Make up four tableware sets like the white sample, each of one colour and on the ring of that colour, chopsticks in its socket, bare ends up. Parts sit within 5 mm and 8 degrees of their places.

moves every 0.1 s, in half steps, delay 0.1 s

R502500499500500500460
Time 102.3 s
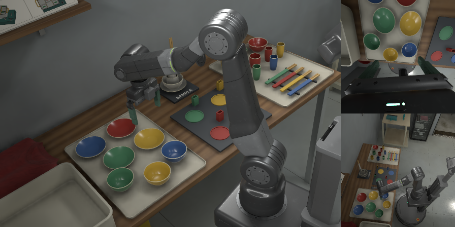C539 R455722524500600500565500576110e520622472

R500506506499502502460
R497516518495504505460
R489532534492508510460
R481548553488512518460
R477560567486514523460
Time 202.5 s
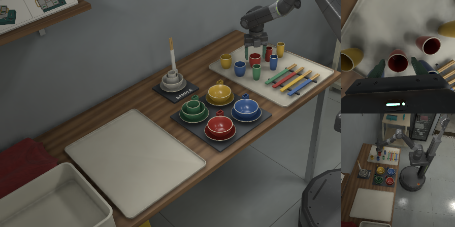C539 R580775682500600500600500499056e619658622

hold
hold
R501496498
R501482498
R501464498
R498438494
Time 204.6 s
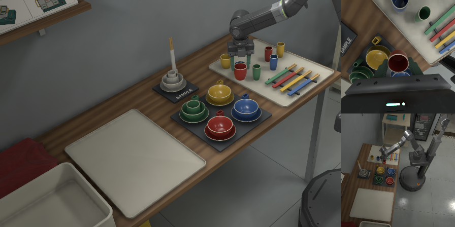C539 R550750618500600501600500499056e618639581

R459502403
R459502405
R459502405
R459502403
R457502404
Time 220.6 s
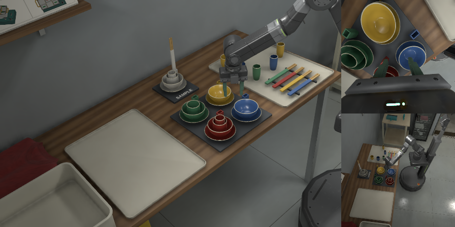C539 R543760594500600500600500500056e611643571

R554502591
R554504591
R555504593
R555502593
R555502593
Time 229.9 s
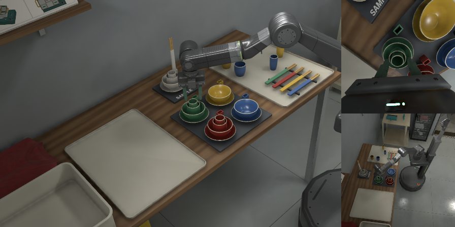C539 R498759592500600500600500500051e585675570

R540492578
R546502591
R546506593
R546506593
R549506594
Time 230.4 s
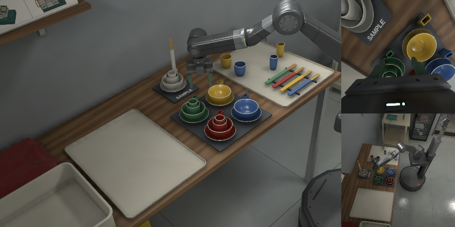C539 R509760616500600500600500500074e590669582

R549506594
R549506594
R546506593
R546506593
R546506593
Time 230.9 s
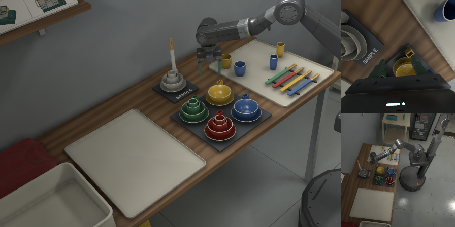C539 R522762641500600500600500500074e595668596

R549506594
R549506594
R546506593
R546506593
R546506593
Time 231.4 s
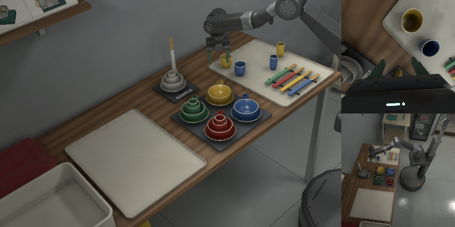C539 R534764667500600500600500500074e599671610

R545506589
R541506580
R531504560
R519502538
R511500516
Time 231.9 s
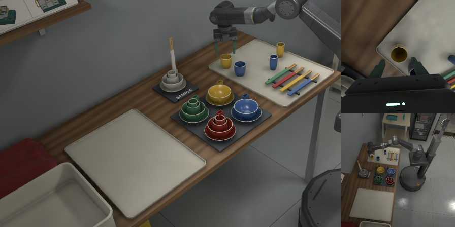C539 R543766686500600500600500500074e603677621

hold
R502498499
hold
R502502499
R501516498
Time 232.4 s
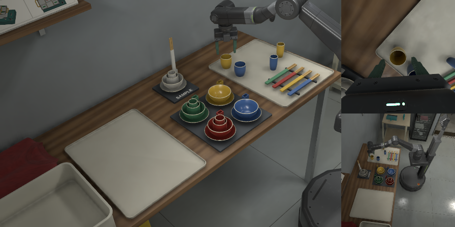C539 R544766687500600500600500500074e603678622

R501532498
R502540499
R502536499
R502522499
hold
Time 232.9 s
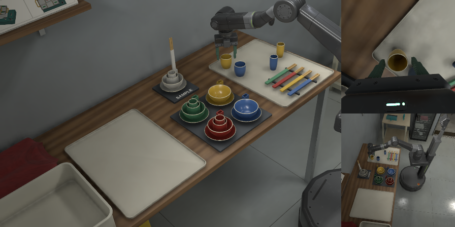C539 R544775687500600500600500500074e601681623

hold
R501498498500500500472
hold
hold
hold
hold
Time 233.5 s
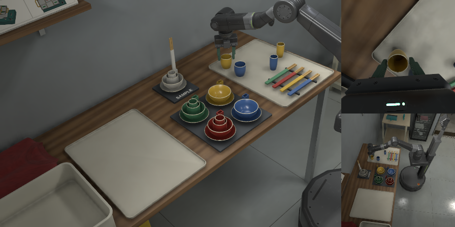C539 R544775687500600500600500500056e601681623

hold
R502496499
R502482499
R501466496
R496454476
R491448453
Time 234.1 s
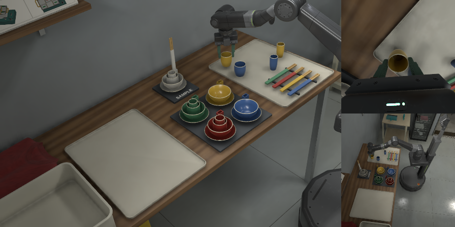C539 R543768684500600500600500500056e602678621

R486454425
R483466407
R481476400
R480478398
R480480398
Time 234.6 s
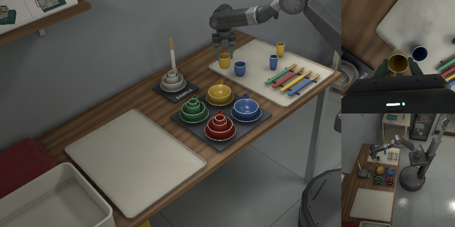C539 R538761661500600500600500500056e603664606

R480480398
R481480400
R481480400
R481482400
R481482400
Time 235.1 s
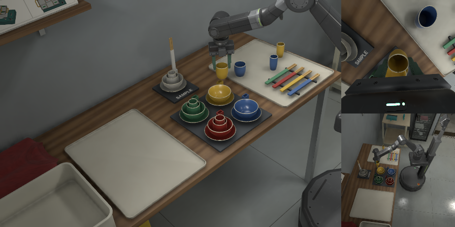C539 R532756634500600500600500500056e603655591

R482486403
R485494415
R490508442
R496516470
R499512490
